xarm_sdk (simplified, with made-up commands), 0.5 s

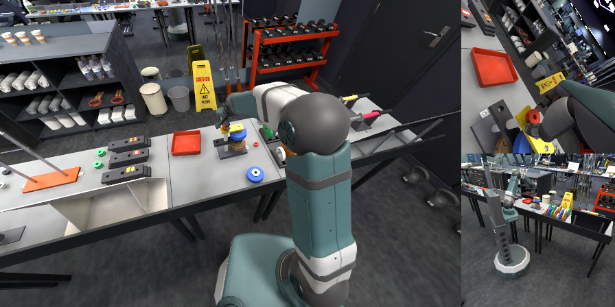R 589 327 982, 10 -11 -99, 74 67 0, 16, tips 15 26 124, 15 69 125, 6 45 62. Base. Head 11 53. Camera 13 188 1543, 60 12 -79, 19 -98 0
arm.set_servo_cartesian([588.7, 326.8, 982.0, 180.0, 8.6, 132.4])
arm.set_gripper_position(140)
arm.move_thumb(15.2, 26.3, 124.3)
arm.move_index(14.7, 69.1, 125.0)
arm.move_middle(6.3, 45.2, 62.3)
base.move(0.0, 0.0, 0.0)
head.move(11.1, 52.6)

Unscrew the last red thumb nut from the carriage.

arm.set_servo_cartesian([589.4, 326.6, 983.1, 180.0, 0.0, 120.3])
arm.set_gripper_position(251)
arm.move_thumb(15.1, 16.7, 124.4)
arm.move_index(14.8, 76.8, 125.0)
arm.move_middle(6.3, 43.8, 72.1)
base.move(-0.1, 0.0, 0.0)
